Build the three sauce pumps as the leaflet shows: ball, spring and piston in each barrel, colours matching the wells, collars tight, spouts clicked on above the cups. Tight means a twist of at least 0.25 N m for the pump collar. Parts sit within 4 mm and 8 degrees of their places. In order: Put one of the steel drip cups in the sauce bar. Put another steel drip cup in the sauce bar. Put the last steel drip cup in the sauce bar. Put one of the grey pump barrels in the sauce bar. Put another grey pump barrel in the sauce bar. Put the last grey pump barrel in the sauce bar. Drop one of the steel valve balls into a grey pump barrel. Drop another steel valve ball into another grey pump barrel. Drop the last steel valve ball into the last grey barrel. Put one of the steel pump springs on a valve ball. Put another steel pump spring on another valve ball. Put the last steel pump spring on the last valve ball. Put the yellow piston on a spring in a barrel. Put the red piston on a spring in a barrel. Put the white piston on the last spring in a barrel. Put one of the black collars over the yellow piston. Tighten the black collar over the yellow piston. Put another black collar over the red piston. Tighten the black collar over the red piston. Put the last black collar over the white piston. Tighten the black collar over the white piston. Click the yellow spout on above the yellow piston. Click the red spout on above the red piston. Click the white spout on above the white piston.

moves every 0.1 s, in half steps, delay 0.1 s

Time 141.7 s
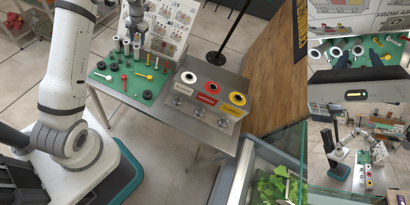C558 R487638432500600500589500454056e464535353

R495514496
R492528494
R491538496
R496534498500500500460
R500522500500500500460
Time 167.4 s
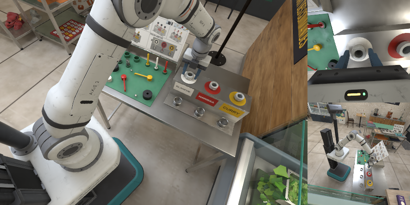C558 R556636375500600500589500454052e493529325

R486456496
R473460493500500500476
R446478490500502500500
R419498486500504500500
R396520480500508500500
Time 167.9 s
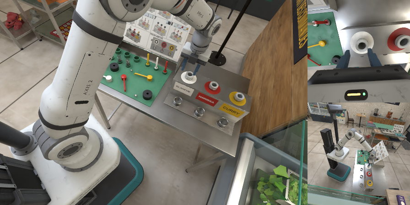C558 R549628374500600500588500453039e485522320

R385532480500510500500
R383544479500510500500
R383550479500510500500
R384554478499510502500
R385556480499510502500
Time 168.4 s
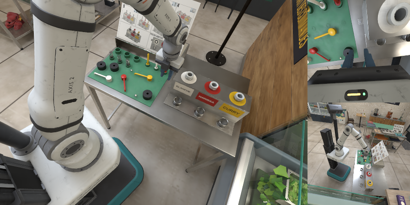C558 R520638368501600500584499446028e472516317

R388560482501510503500
R393564481502510501500
R407568483
R426570486500504500500
R454562492499502502500
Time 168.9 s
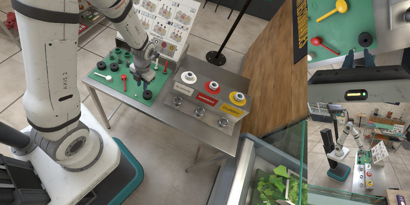C558 R494653363501600500580499440028e467516322

R478546495
R494526500
R498510499
hold
hold
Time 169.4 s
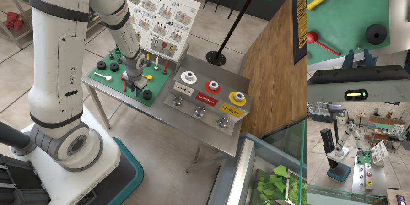C558 R489662362500600500579500439028e469519327

hold
R502514501
R502530501
R502538501
R502532501500500500472
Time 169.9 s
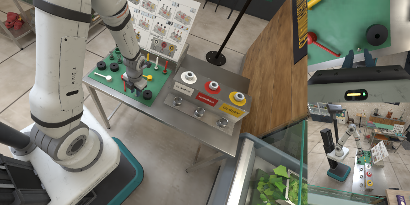C558 R490666363500600500579500439028e471522331

R501518498
R500508500
hold
hold
hold
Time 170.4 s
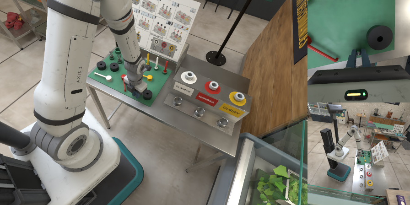C558 R490669363500600500579500439012e473523333

R498496499
R498476499
R503454499
R519436497
R540430493
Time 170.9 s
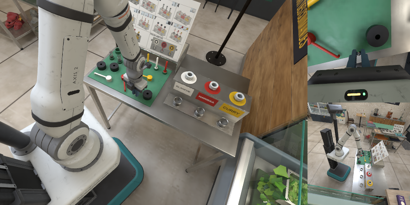C558 R491661362500600500579500439012e469519327

R572428489
R599430485
R617438484
R624448482
R629456482
